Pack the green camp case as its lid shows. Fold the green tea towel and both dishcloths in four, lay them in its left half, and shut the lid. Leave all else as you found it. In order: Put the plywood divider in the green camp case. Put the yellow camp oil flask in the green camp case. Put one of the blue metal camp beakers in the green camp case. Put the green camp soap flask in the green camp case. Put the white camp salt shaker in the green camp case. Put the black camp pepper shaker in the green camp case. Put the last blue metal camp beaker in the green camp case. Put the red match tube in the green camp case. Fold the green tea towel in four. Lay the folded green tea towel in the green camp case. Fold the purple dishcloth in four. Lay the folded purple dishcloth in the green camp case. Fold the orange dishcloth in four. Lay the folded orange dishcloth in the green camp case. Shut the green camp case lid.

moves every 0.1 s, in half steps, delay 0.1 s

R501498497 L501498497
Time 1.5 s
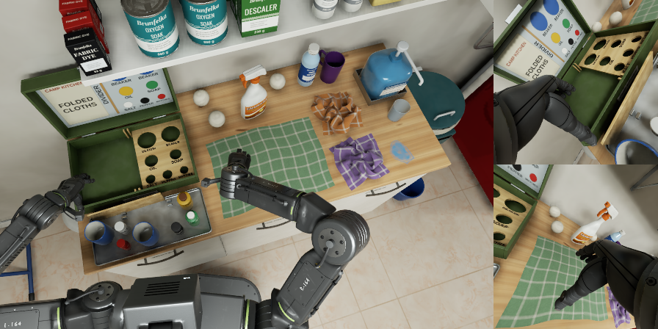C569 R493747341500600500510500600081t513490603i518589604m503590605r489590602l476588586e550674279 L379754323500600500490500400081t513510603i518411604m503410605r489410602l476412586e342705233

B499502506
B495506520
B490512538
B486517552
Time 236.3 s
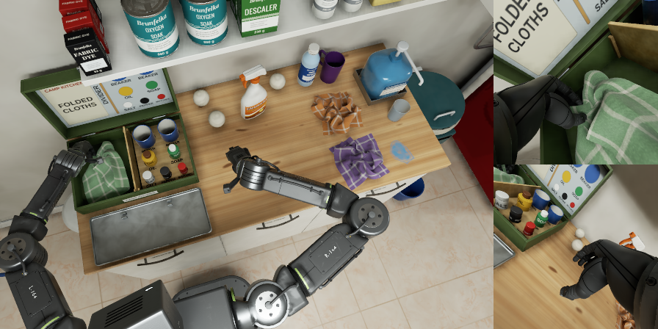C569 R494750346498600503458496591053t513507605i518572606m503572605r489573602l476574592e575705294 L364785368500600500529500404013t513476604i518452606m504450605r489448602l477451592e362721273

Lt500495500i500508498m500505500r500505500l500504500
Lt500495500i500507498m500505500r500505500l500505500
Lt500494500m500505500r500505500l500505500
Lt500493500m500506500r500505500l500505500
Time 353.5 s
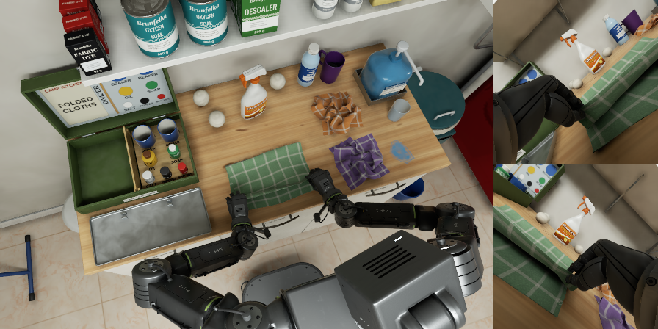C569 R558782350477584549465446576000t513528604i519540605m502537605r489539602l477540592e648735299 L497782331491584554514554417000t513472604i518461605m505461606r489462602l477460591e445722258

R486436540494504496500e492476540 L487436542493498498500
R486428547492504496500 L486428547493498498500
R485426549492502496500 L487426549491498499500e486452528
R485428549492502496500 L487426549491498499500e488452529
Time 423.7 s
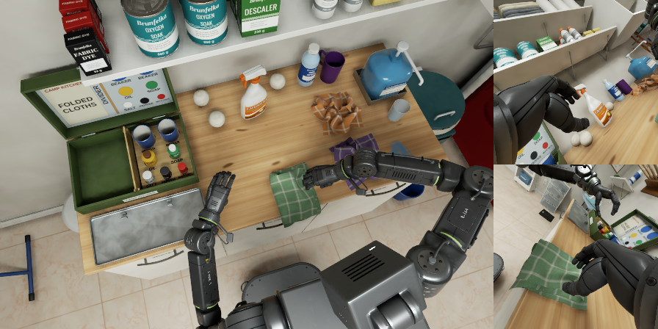C569 R561771338488599500401488493037t513515605i517564605m503564605r490565603l477566592e658719319 L490753334529558576479582446038t513486604i518435605m503435605r489435602l476434592e479778222

R562438536501534515500
R563438538501536515500
R561440539501536515500
R559446538502536512500
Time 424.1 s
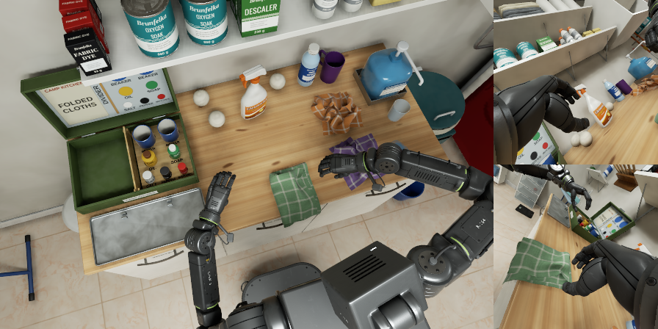C569 R572760344479598504403479514038t513515605i517564605m503565605r490565603l477566592e668714309 L490753333529558576479582446038t513486604i518435605m503435605r489435602l476434592e479778222

R554456537504536511500
R550462536505538509500
R547466535505538509500
R545466536505538509500
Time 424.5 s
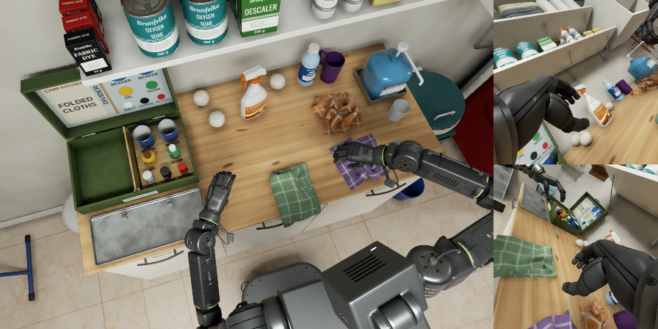C569 R581752352474596511410472534038t513515605i517564605m503564605r490565602l477566592e674709299 L490753334529558576479582446038t513486604i518435605m503435605r489435602l476434592e479778222

R545468536505536509500
R545468536505536509500
R542472532505534509500
R537474528504532507500
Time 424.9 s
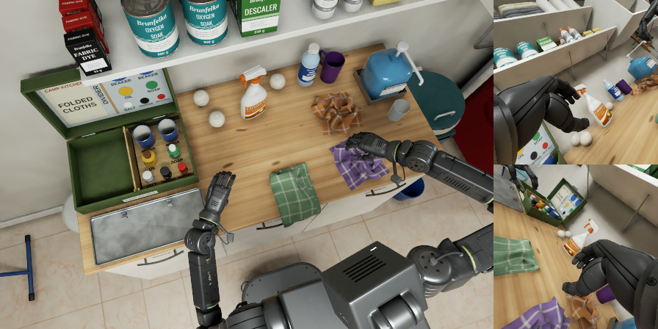C569 R589746359472594519422466552038t513515605i517564605m503564605r490565602l477566592e677706293 L490753334529558576479582446038t513486604i518435605m503435605r489435602l476434592e479778222

R528480522504524505500
R522484516503518503500
hold
R504494501
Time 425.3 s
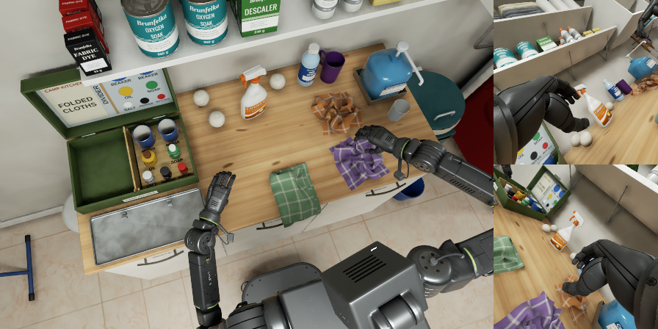C569 R594743363472593525431463562038t513515605i517564605m503565605r490565602l477566592e678705289 L490753334529558576479582446038t513486604i518435605m503435605r489435602l476434592e479778222

hold
hold
hold
B496500500
B486500499
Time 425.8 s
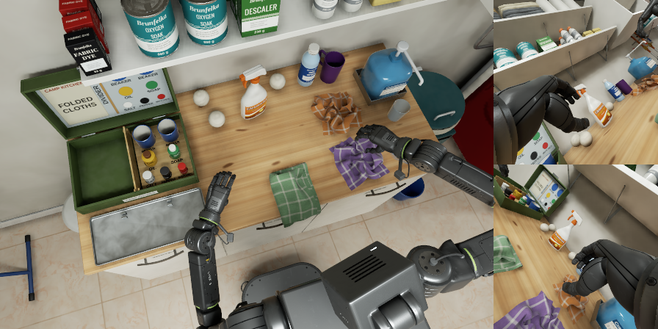C569 R595743363472593525432463563038t513515605i517564605m503564605r490565602l477566592e678705289 L490753334529558576479582446038t513486604i518435605m503435605r489435602l476434592e479778222

B471500499
B456500498
B446500498
B442500498
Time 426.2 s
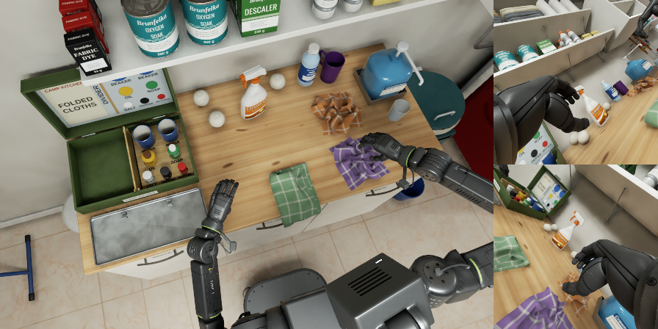C569 R598743354473593525432463563038t513515605i517564605m503565605r490565602l477566592e682704277 L493754324530558576479581446038t513486604i518435605m503435605r489435602l476434592e483778211

B443500498
B448501498
B458501498
B472500499
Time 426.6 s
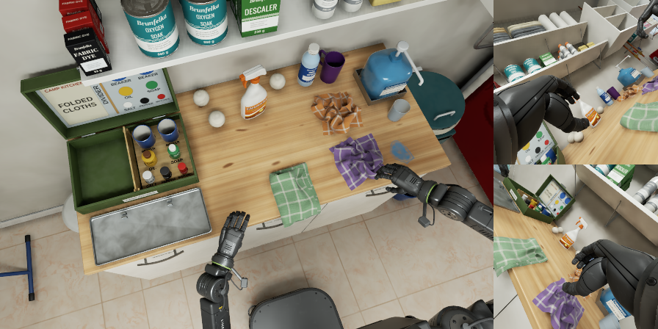C569 R606743329473593526432462563038t513515605i517564605m503564605r490565602l477566592e689705254 L501753300530557576479582447038t513486604i518435605m503435605r489435602l476434592e489778189

B488500499
hold
hold
hold
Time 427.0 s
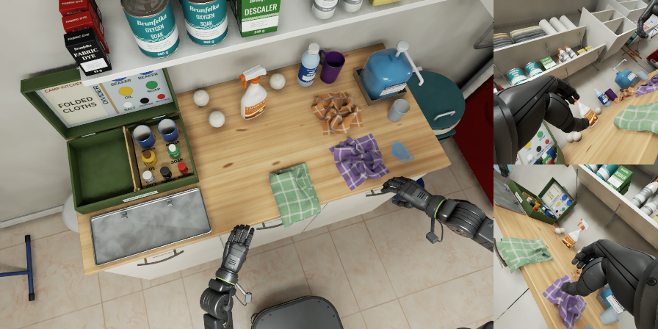C569 R609743321473593526433462564038t513515605i517564605m503564605r490565602l477566592e691705247 L504753293530557576479582447038t513486604i518435605m503435605r489435602l476434592e491778182

hold
hold
hold
hold
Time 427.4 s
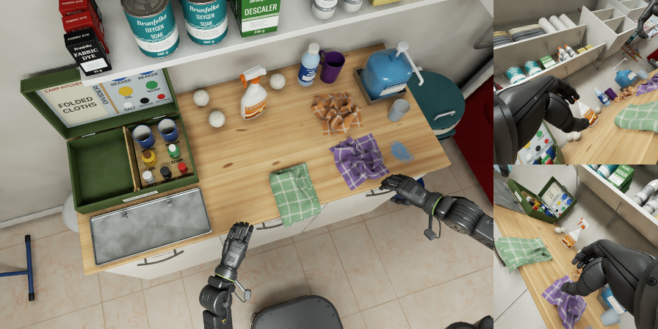C569 R608743322473593526433463564038t513515605i517564605m503564605r490565602l477566592e691705247 L503753294530558576479582447038t513486604i518435605m503435605r489435602l476434592e491778182

hold
hold
hold
hold
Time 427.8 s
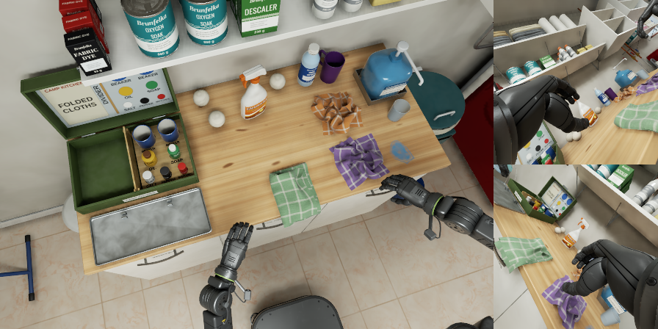C569 R608743323473593526433463564038t513515605i517564605m503565605r490565602l477566592e691705247 L503753294530558576479582446038t513486604i518435605m503435605r489435602l476434592e491778183

R499500496 L499502496
R499512498e499514503 L499512498e501514502
R499528498e501530502 L499528498e501530502
R499544498e500546500 L499546498e500546500
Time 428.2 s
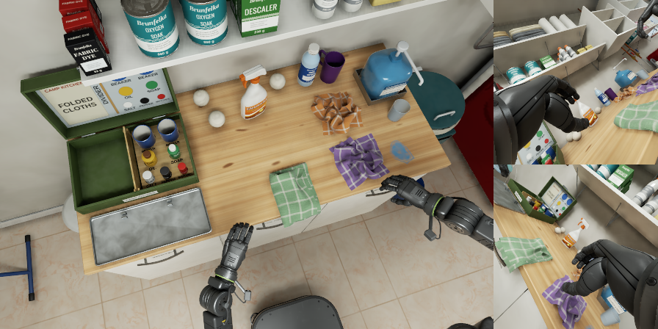C569 R608744322473593526433463564038t513515605i517564605m503565605r490565602l477566592e691705247 L503754294530558576479582446038t513486604i518435605m503435605r489435602l476434592e491778182

R499558498e501552502 L499558498e501552497
R499562498e499554503 L499562498e501552496
R499558496e499552503 L499556498e501552497
R499552496e501552502 L499554498e500550500
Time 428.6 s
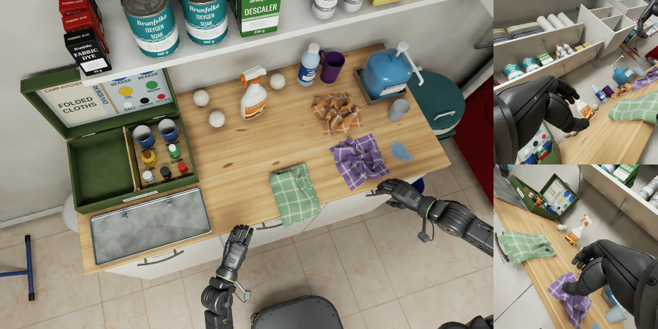C569 R608753322473593526433463564038t513515605i517564605m503565605r490565602l477566592e691714247 L503763294530558576479582446038t513486604i518435605m503435605r489435602l476434592e492786182

R499548496e500550500 L499550496e500550500
R499546498e501550502 L499548496e500550500
R499546498e501550502 L499546496e499550503
R499548498e501552502 L499548498e499552503
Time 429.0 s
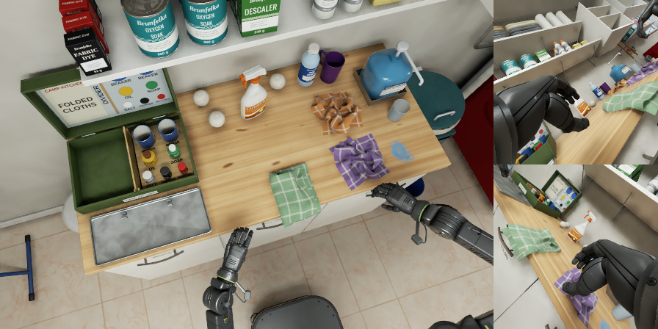C569 R608762322473593526433463564038t513515605i517564605m503565605r490565602l477566592e691723247 L503773294530558576479582446038t513486604i518435605m503435605r489435602l476434592e492795182

R499542498e500552500 L499542498e497552505
R499528498e500542500 L499528498e498542507
hold
hold
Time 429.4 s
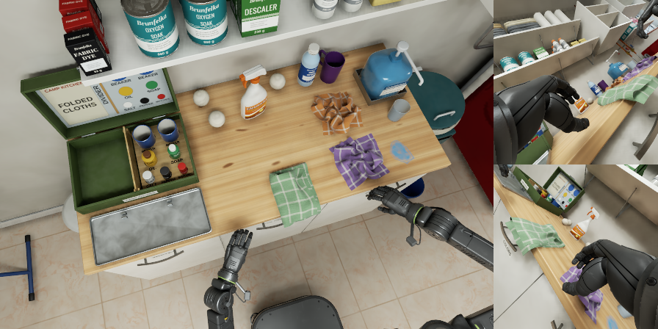C569 R608770322473593526433463564038t513515605i517564605m503564605r490565602l477566592e691731247 L503780294530558576479582446038t513486604i518435605m503435605r489435602l476434592e491804182

hold
hold
hold
L516508499506496498500t500505500i500495500m500495500r500495500l500494500
L538514500514490498500t500511500i500490500m500489500r500489500l501492500
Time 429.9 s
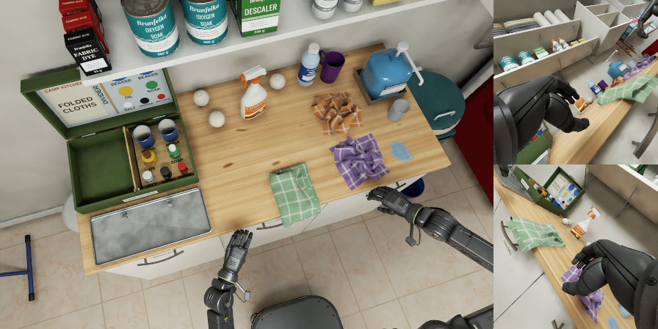C569 R608770322473593526433463564038t513515605i517564605m503565605r490565602l477566592e691732247 L503780294530558576479582446038t513486604i518435605m503435605r489435602l476434592e491805183

L563520498522484495500t500515500i500485500m500485500r500485500l501489498
L578522500525478494500t500512500l501492498e577512466
L587524501529478493500i500494500e541502465
L589526502531476492500l500496499
